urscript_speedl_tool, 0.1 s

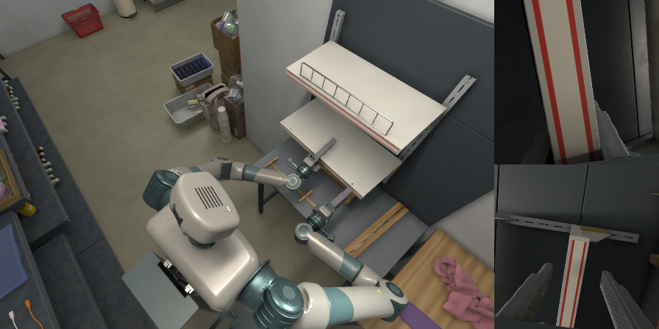R 376 1042 470, 77 0 64, 0 100 0, 70. L 352 1009 712, 73 -31 61, -24 -95 -20, 36. Base. Camera 1343, -4 86 52, 100 4 0

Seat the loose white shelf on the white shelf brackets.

speedl(in_tool([0.000, 0.000, 0.000, 0.00, 0.00, 0.00]), a=5) # right
rq_move(115) # right
speedl(in_tool([0.006, -0.014, 0.010, 0.02, 0.04, 0.02]), a=5) # left
rq_move(202) # left
set_base([0.000, 0.000, 0.00])
